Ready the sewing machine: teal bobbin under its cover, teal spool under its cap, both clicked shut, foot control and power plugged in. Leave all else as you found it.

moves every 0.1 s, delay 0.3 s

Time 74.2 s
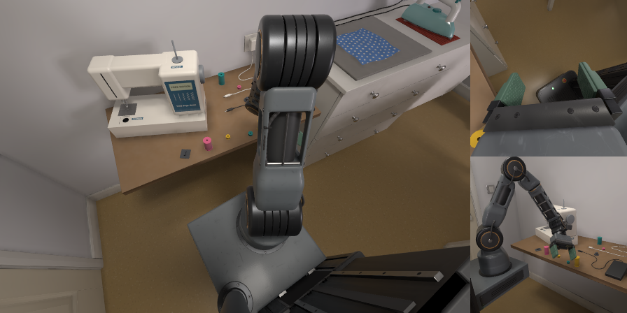C560 R560642356578560480506462408094e522543317

hold
R498499501503504502500
R494498504508511504500
R491497506512518506500
R490496507515522507500
R489496507517523508500
R489496507517524508500
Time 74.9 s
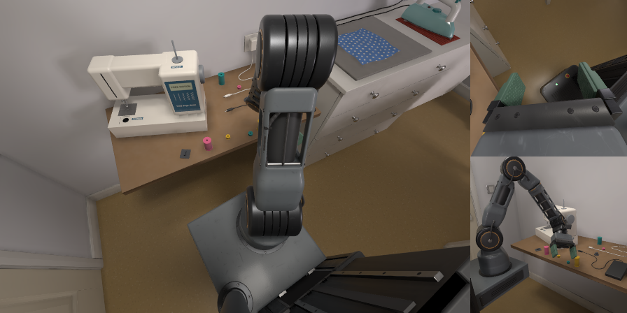C560 R559641357573564477497470405094e522542316

R489497507516524508500
R490497508516523508500
R490497508517523508500
R490496507517524508500
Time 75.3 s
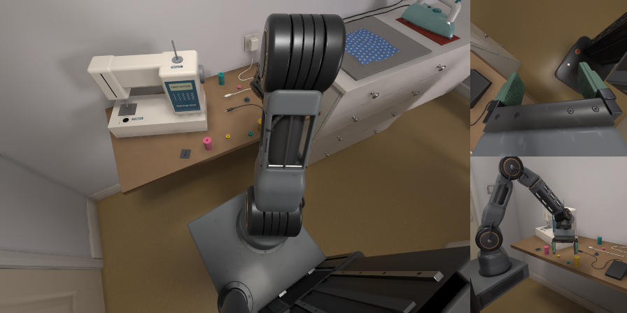C560 R554640360556578472466491406094e523541314

R490496508517524509500
R490496509517523509500
R490496509516523508500
R490496508516523508500
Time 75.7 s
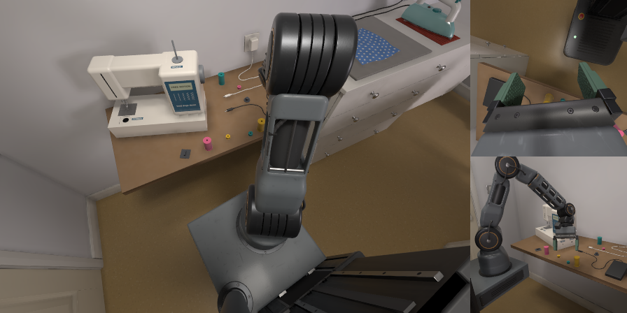C560 R550638363537590477436507424094e525540311

R490496509517524508500
R490496509517523508500
R490496510516523508500
R491494510516523508500
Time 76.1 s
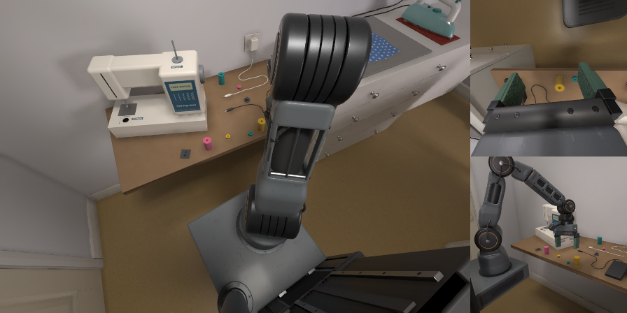C560 R546637367520598490413513453094e526538305

R491494510516523508500
R490494511516522508500
R491495509514519507500
R494496507510514505500
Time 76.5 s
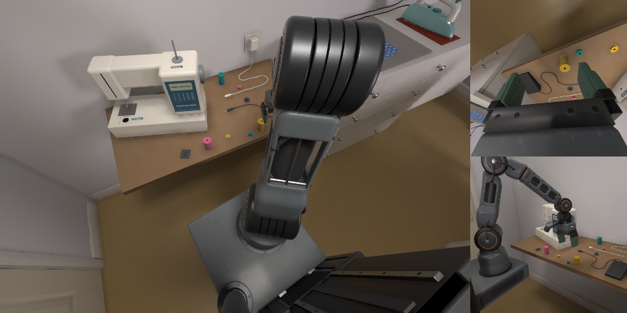C560 R542635371510599507402511485094e525536299

R496497504506508503500
hold
hold
hold
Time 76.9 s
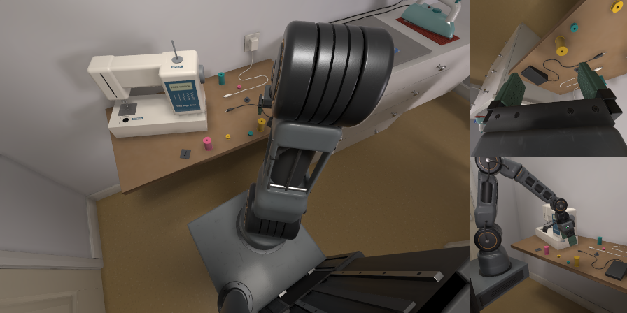C559 R538633375505596526401501515094e525535295

hold
B502500500
B510500500
B522500500
B528500501
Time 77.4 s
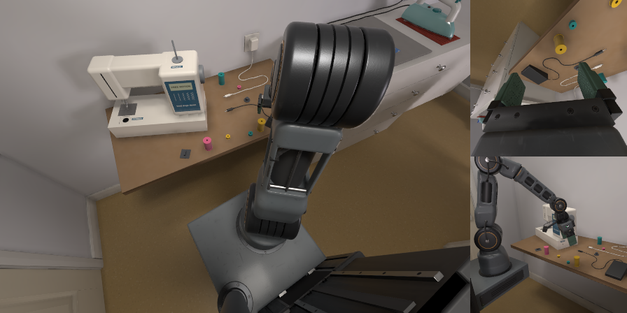C560 R538632375504596527401500516094e524535294

B523500501
hold
hold
hold
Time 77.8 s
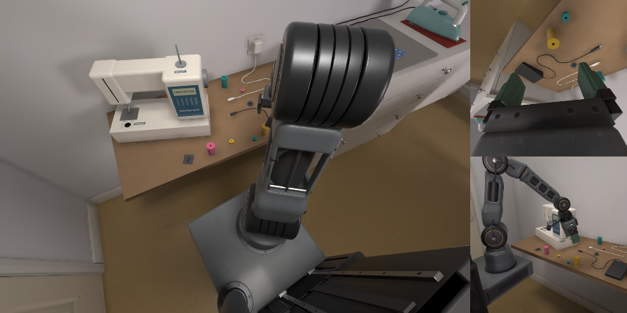C560 R538633375504596527401500516094e525535294

hold
hold
hold
R496507498497498493490
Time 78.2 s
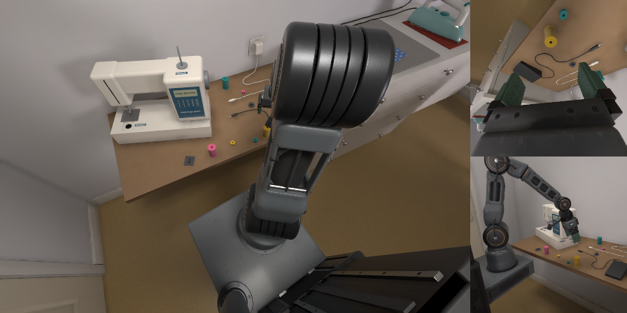C559 R538632375504596527401500516094e524535294

R492514496495495486478
R490518496494494483500
R490519496495496482466
R489521496496498482500
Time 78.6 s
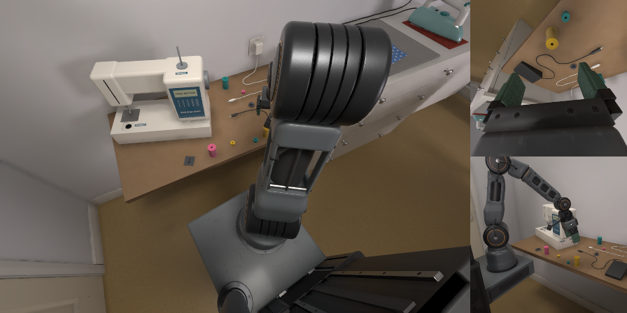C559 R537634375510596525401507514094e524535295

R487521496498501484468
R487522496501508488500
R487523496505514493481
R488520496509519499500
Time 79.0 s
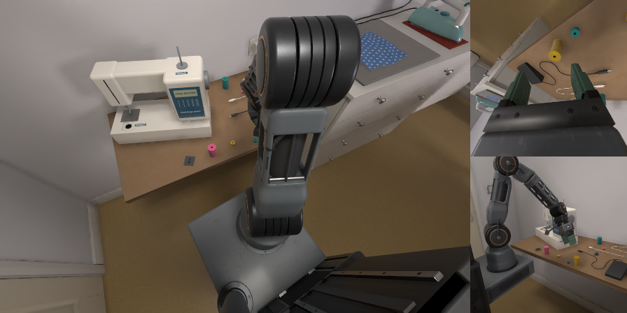C560 R532643373533592519406533508067e521537302

R489516497512523505496
R492513498514524508500
R493512499515523509500
R493511499515523510500
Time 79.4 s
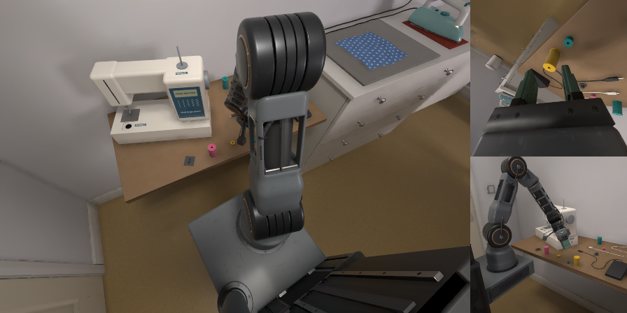C560 R528651371544588517412539526044e516540311

R494512499515523510495
R496516501514522509500
R498519502512519508500
R502519503507512505500
